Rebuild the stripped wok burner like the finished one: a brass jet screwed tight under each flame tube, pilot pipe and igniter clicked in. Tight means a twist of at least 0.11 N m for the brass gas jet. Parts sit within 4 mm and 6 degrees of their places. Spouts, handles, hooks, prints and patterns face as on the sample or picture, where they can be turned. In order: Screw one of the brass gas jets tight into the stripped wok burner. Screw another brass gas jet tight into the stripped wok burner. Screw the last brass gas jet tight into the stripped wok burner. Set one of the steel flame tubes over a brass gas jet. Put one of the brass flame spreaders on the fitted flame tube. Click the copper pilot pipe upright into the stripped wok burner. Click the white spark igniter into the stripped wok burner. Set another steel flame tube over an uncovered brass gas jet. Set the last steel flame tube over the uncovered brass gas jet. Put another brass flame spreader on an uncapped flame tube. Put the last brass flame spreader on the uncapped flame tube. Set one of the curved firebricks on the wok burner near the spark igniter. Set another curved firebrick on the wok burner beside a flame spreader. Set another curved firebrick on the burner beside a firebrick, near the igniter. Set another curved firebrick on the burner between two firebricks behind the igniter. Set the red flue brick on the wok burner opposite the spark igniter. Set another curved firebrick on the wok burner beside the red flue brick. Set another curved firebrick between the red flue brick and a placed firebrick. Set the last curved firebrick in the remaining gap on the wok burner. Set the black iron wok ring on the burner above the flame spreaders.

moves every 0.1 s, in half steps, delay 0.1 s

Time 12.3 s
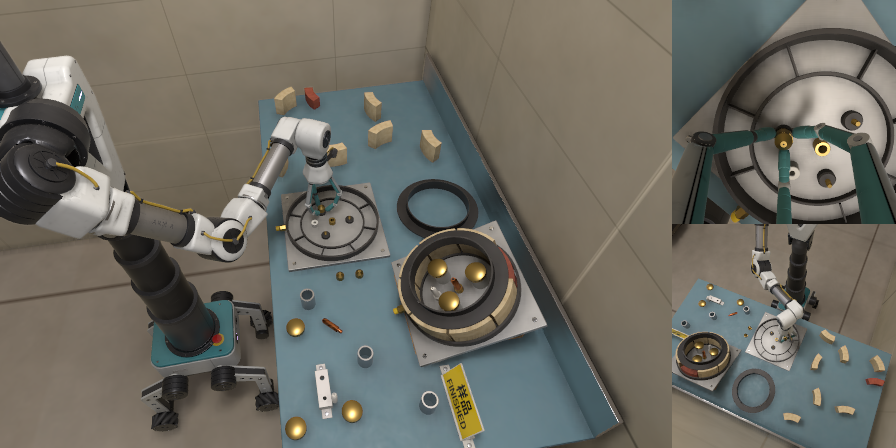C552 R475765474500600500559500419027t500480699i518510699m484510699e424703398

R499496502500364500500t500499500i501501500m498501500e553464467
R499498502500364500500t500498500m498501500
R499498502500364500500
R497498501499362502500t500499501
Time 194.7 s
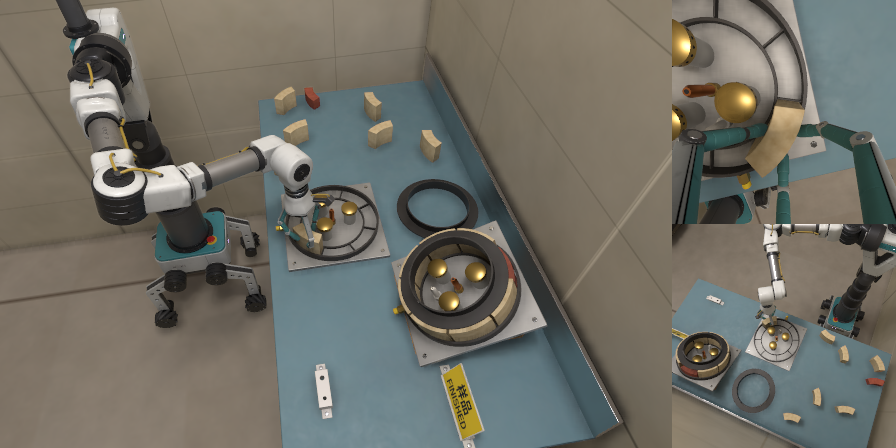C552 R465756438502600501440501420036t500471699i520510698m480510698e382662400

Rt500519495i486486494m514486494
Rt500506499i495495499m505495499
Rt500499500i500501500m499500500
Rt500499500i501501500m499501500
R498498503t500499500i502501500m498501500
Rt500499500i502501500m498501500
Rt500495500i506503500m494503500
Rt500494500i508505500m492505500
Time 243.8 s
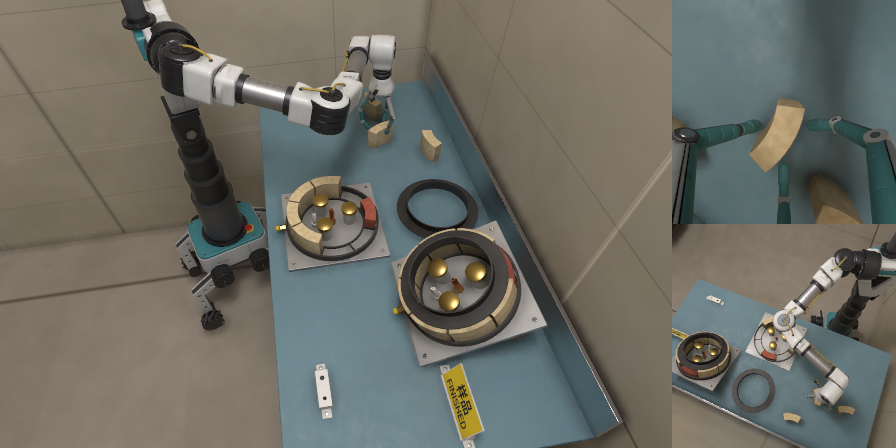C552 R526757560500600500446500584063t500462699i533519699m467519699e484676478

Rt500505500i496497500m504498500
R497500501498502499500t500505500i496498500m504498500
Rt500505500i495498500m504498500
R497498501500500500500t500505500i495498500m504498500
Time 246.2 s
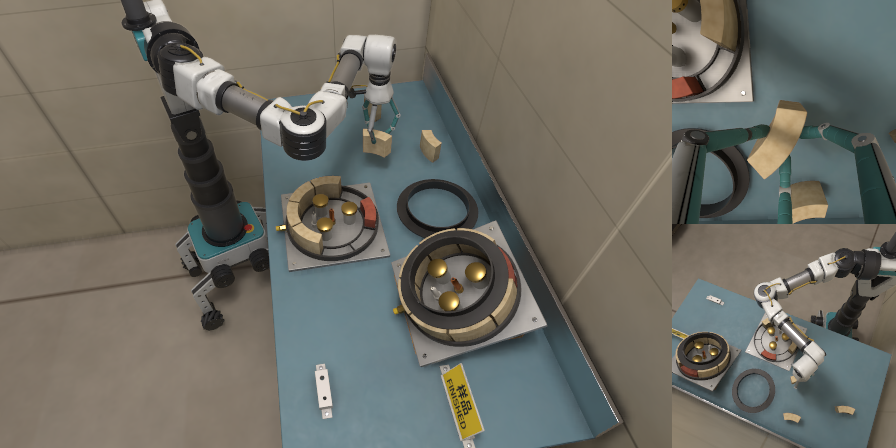C552 R520737520500600500546500589036t500474698i519513698m480513698e470665446

R477496362497592501500
R477496362499592502500
R476496363500592500500
R476494363500592500500
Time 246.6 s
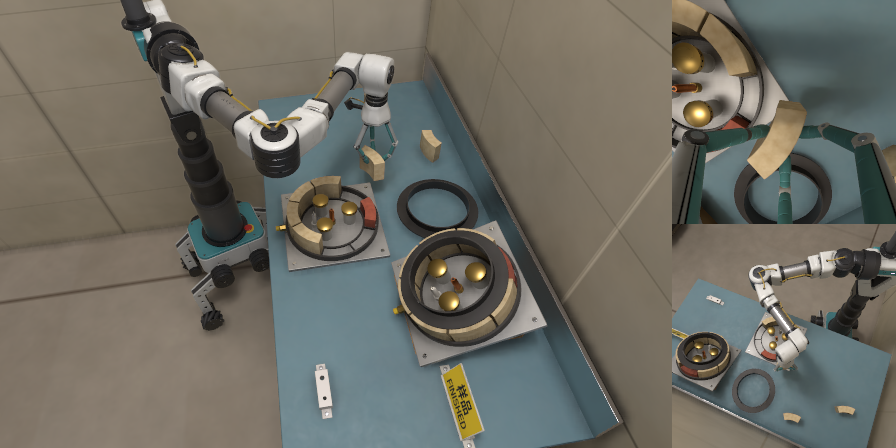C552 R517737496500600500586500552036t500474698i519513698m480513698e456662430

R474494362498592499500
R476494363498592499500
R475496361499592502500
R475498356500590500500
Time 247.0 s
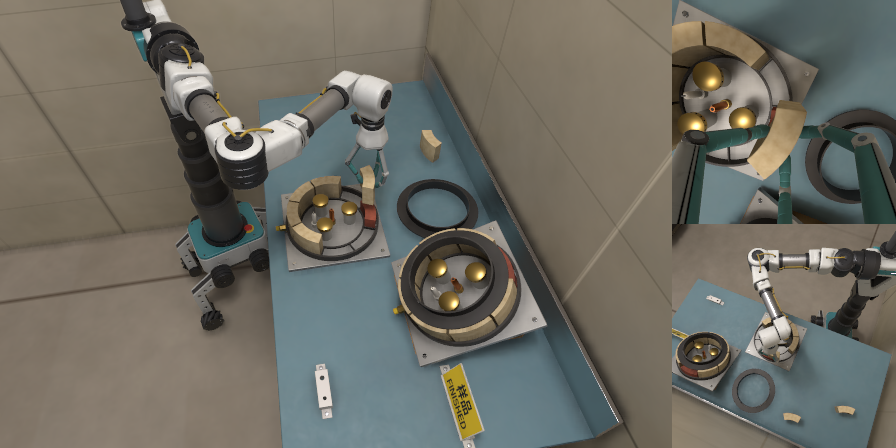C552 R513737472500600500600500498036t500474698i519513698m480513698e440658418

R477504364500586500500t500524493i478479490m522480490
R479514384498582499500e437486473
R484524420498564499500
R490532452498538499500
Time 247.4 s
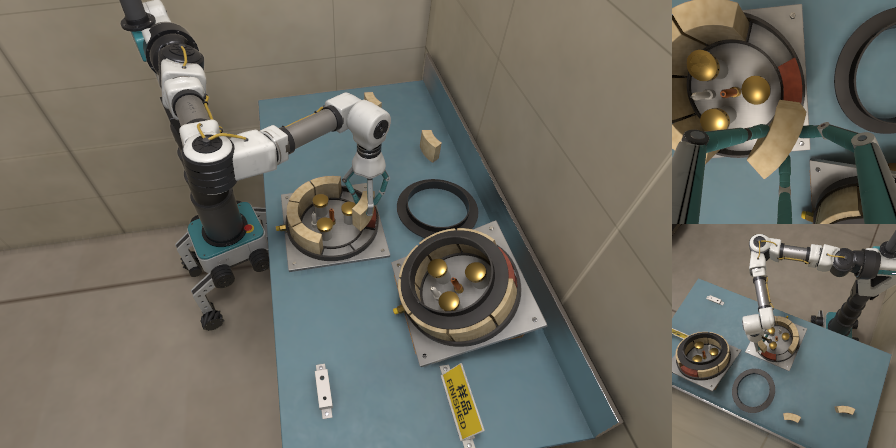C552 R509739449500600500586500449036t500474699i519512698m480513698e427653411

R493528477
hold
R497502498
hold
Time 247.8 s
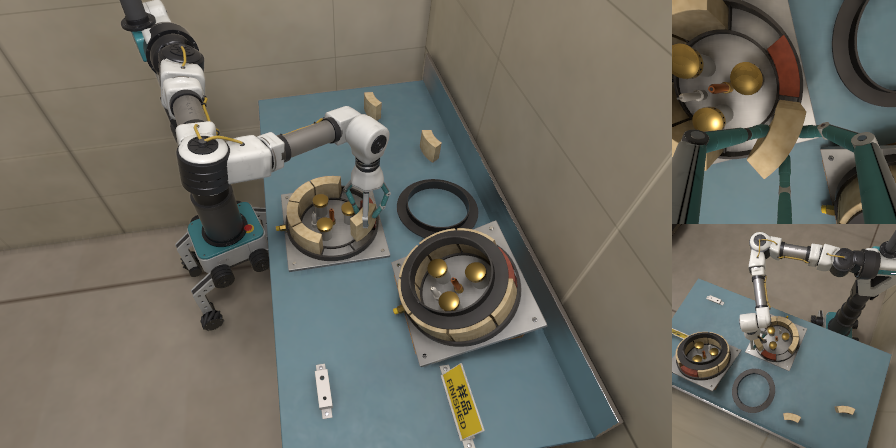C552 R508743444500600500580500440036t500473699i519512698m480513698e424653410

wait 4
R498494503
Ri479480490m521480491
hold
R498496503
hold
hold
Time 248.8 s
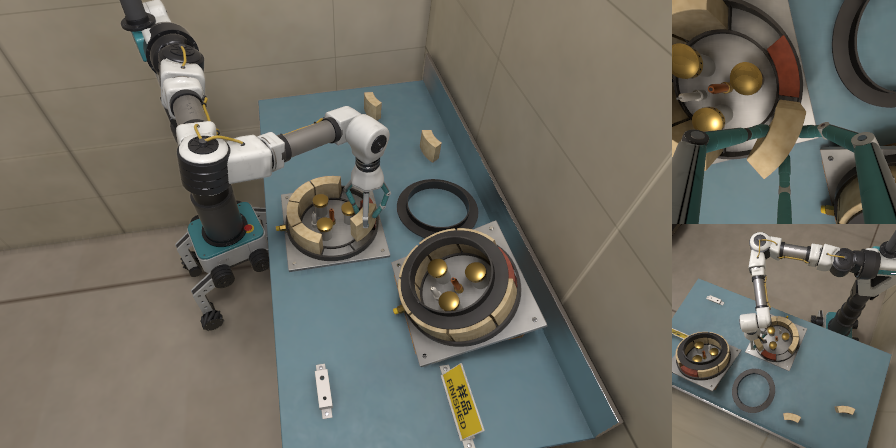C552 R509744445500600499580500440036t500473699i520512698m480512698e424653411

hold
R496502500503502502500
R497512498505502503500
R497532498
R496546500
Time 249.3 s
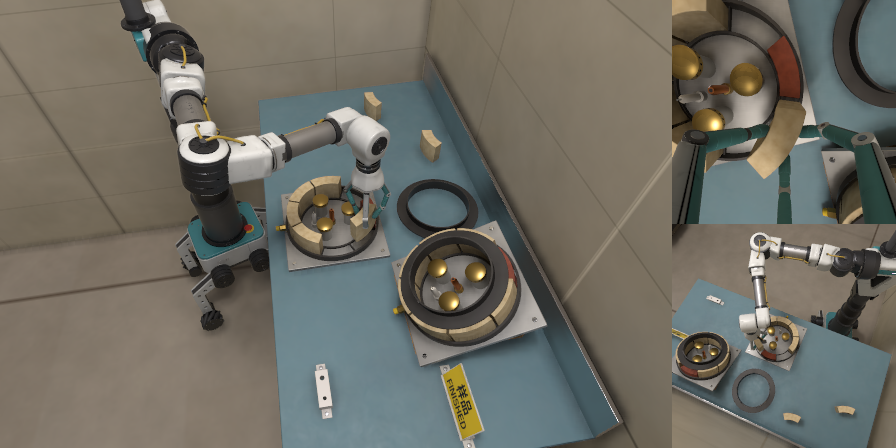C552 R508745445499600501580502440036t500473699i520512698m480512698e425653411

R497550501
R497544501
R497534501t500525492i480479491m520480491
R496524502
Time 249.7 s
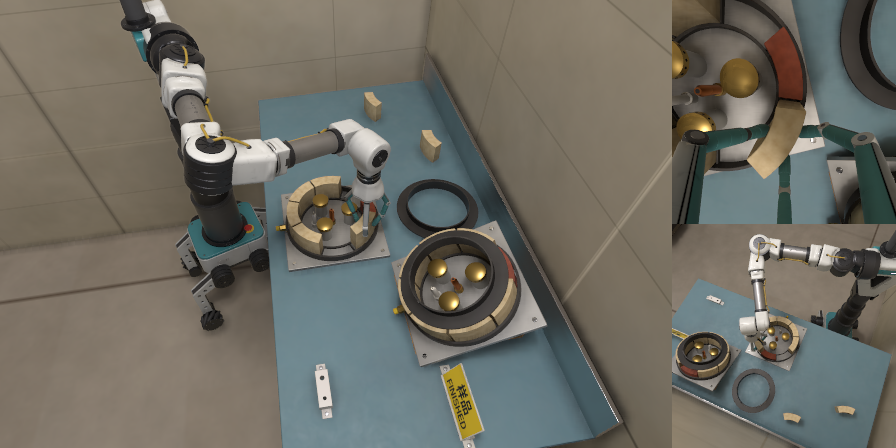C552 R508754444499600502580502439036t500473699i520512698m480512698e427654411

hold
hold
R497498501
hold
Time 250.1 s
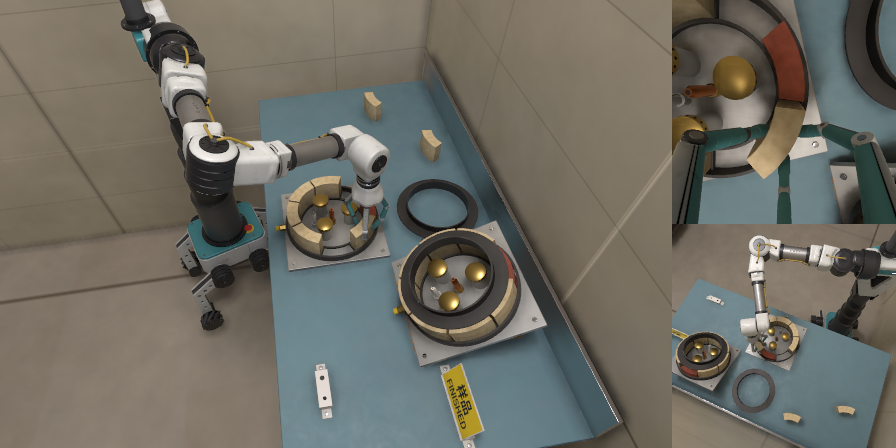C552 R508757445499600502580502440039t500471699i521512699m479512699e427654412

hold
Rt500513496i490490496m510490496
Rt500501500i500500501m500500501
Rt500499500i501500500m499501500
Rt500499500i501501500m499501500
Rt500499500i502501500m498501500
Rt500498500i502501500m498501500
Rt500494500i508504500m493503500
R497496501
Rt500497500m494503500
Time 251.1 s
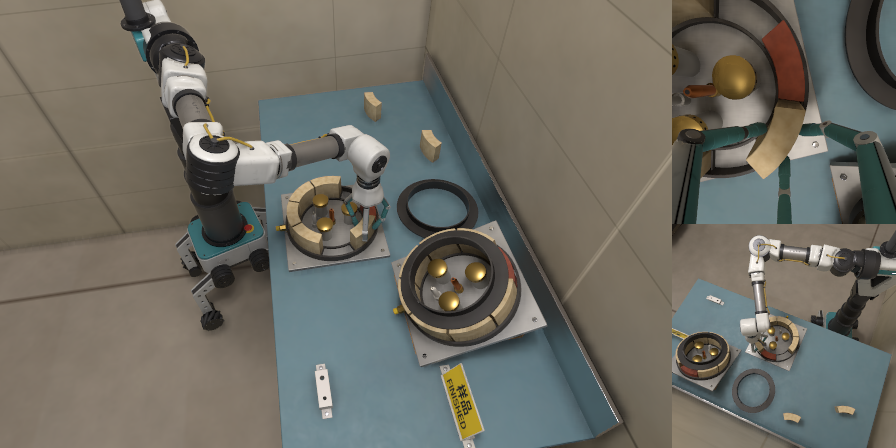C552 R508757444499600502580502440050t500466699i526515699m474515699e427654412

Rt500501501m497501501
Ri501501501
R497496501
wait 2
R497482501500494500500
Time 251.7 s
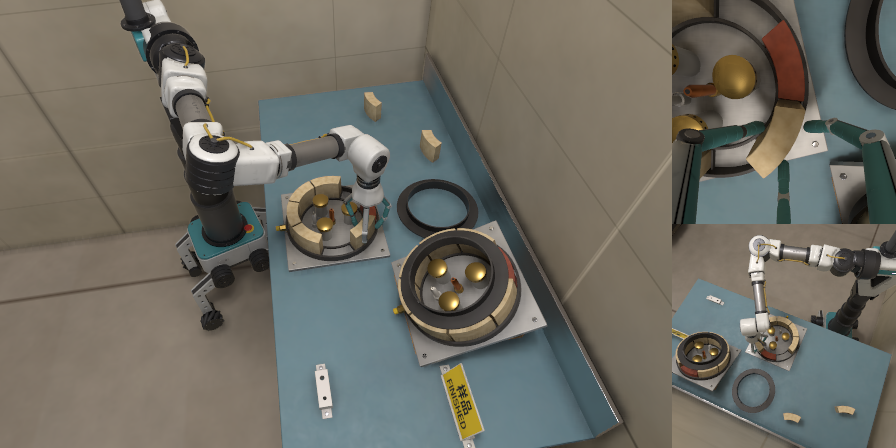C552 R508757444499600502580502440056t500466700i530518700m470517700e427654412

R498466503500488500500
R504446512501470498500
R512436526501452498500t500498500i501501500m498502500
R522446544501434498500t500492500i506504500m494504500
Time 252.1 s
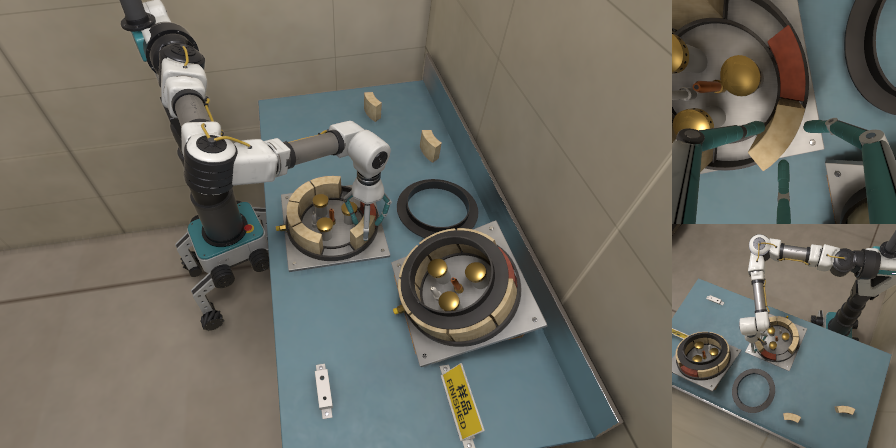C552 R509751445499600502586502449056t500466700i530518700m470517700e426654411

R531466557501422498500m494504500
R536484567500416500500
R541494572501412498500
R541496574501412498500i501500500
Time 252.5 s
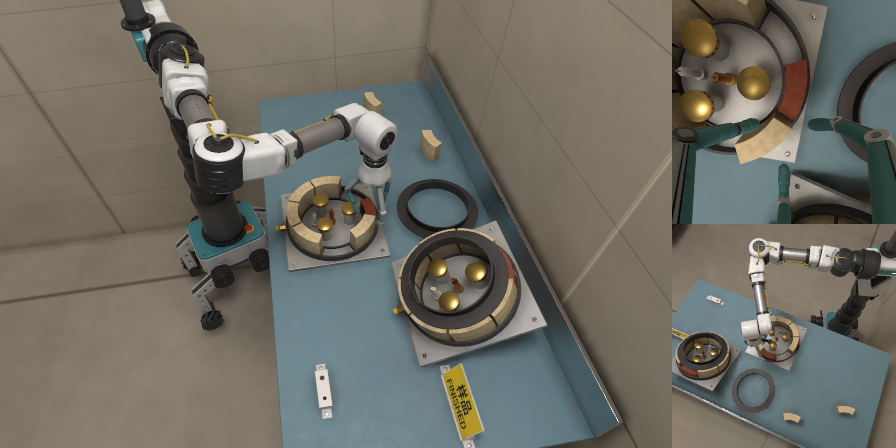C552 R515745455499600502600501492071t500458700i536521700m464521700e435656415

R541498574499412497500
R541496574499412497500
R542496577499412497500
R541498574501412498500
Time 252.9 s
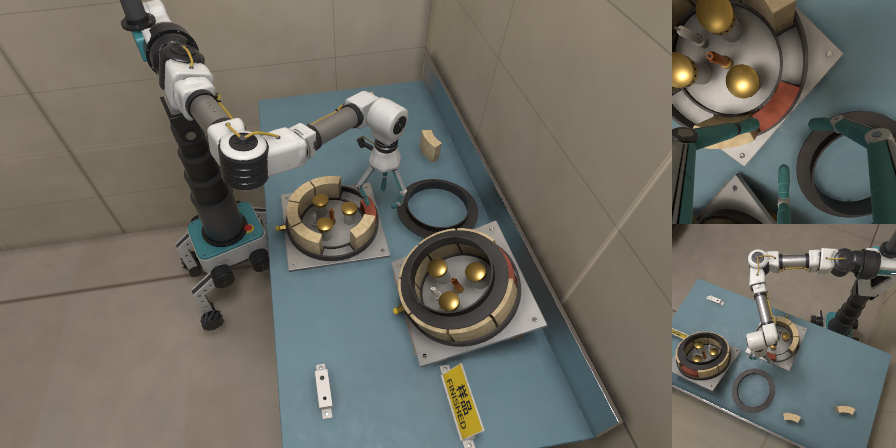C552 R522745467499600501590500544071t500458700i536521700m464521700e445660421

R540498576501410498500e561518546
R541496574501412498500e556510546
R541496574499412497500
R541496574499412497500
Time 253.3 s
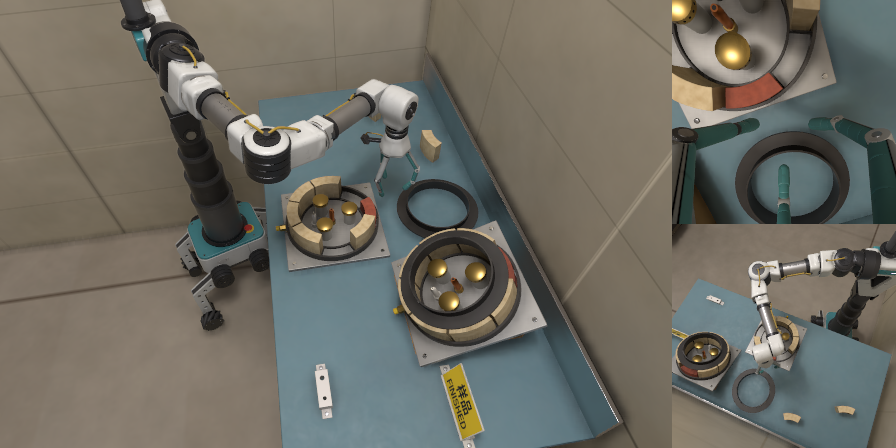C552 R529746479499600501560500580071t500458700i536521700m464521700e453663427

R541498574501410498500
R541498574501410498500
R541496574501412498500
R540496576499412497500
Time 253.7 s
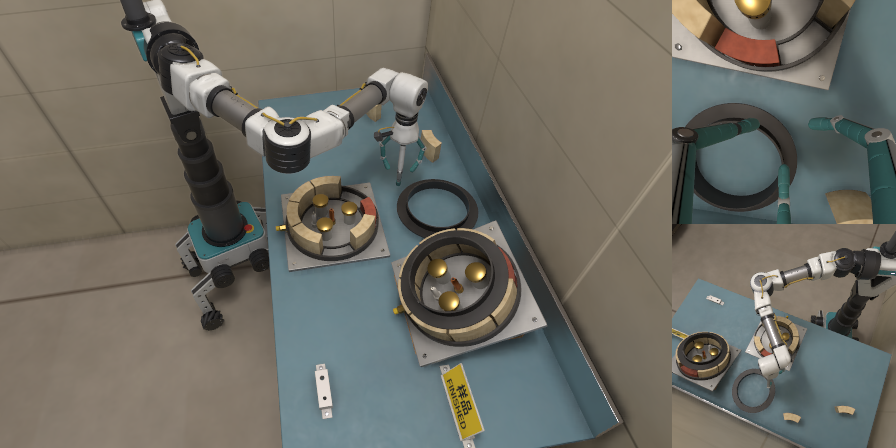C552 R537746491499600501511499599071t500458700i536521700m464521700e463665437

R540496576499412497500
R541498574499412497500e545504568
R541496574501412498500
R541496574501412498500
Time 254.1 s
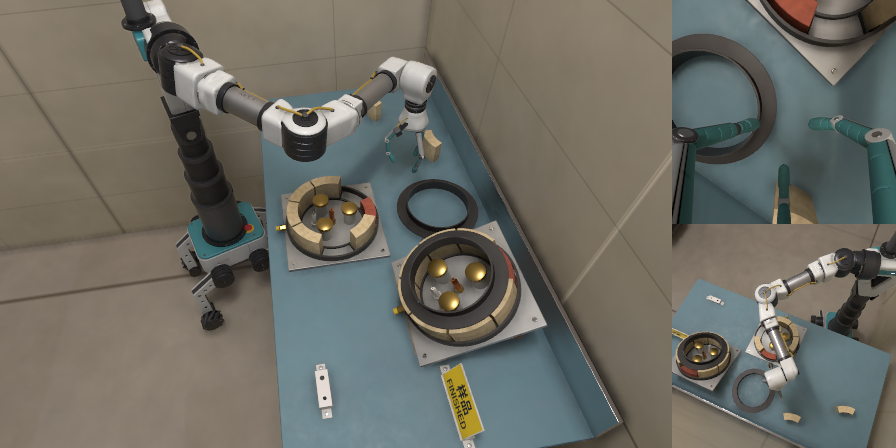C552 R545746504499600500459499591071t500458700i536521700m464521700e472667448

R541496574501410498500
R541498574499410497500
R540498573499412497500
R540498573499412497500
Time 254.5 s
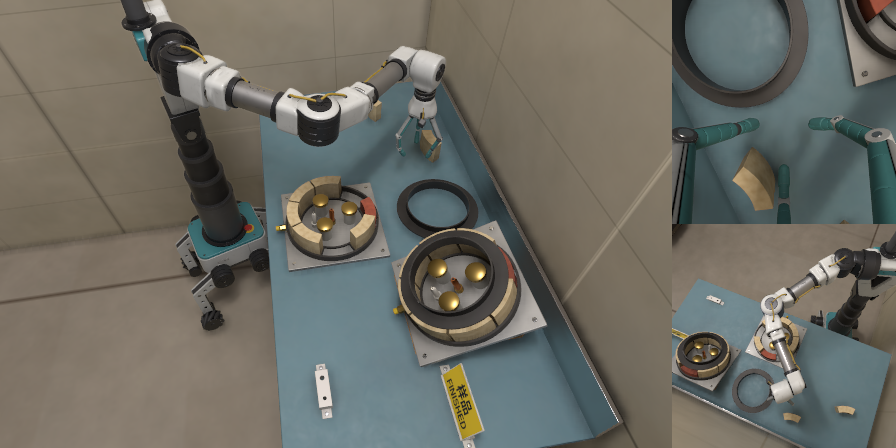C552 R554746519499600500415499552071t500458700i536521700m464521700e481668465

R541496574501412498500
R541496574501410498500e528498599
R540500573501412498500e523494601
R533510565499422497500
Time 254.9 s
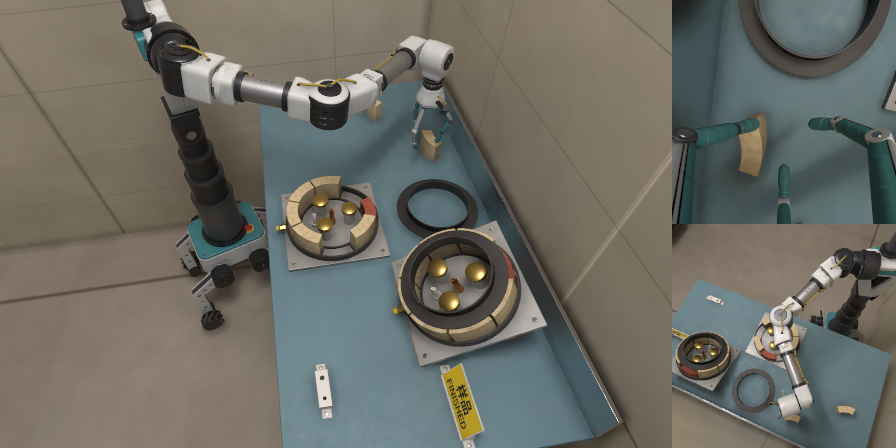C552 R561746530499600500400499508071t500458700i536521700m464521700e485668477

R527522552499434497500
R517532534499458497500
R507534519
R500524507
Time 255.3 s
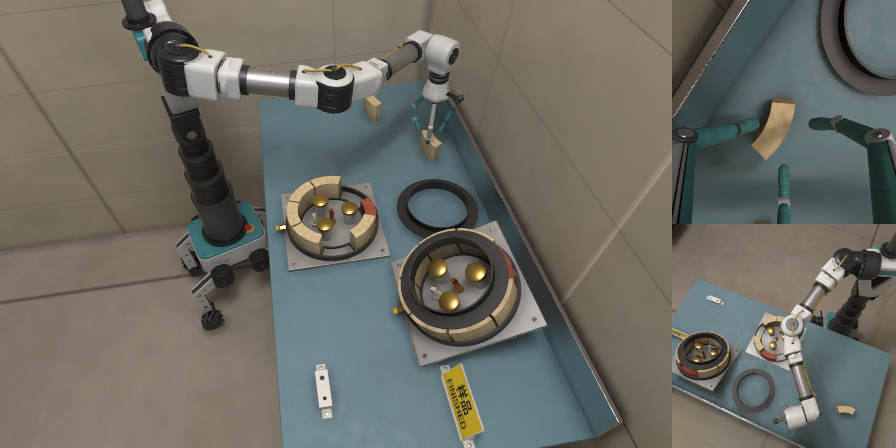C552 R567750540500600500406500467071t500458700i536521700m464521700e487670493

hold
hold
hold
hold
R496508500500498500500
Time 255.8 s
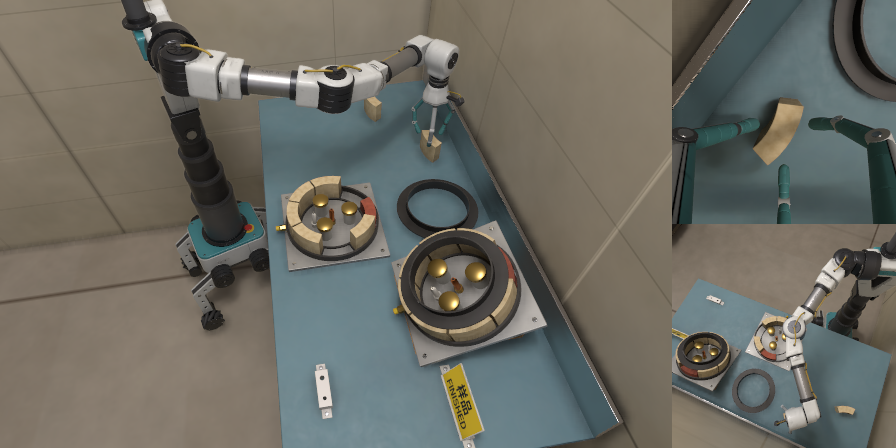C552 R567753540500600500406500466071t500458700i536521700m464521700e487670493

R496520500t500503500i497499500m503499500
R496530500t500505500i495497500m504497500
R496530500t500505500m504497500
R496522500t500506500i495497500m504497500
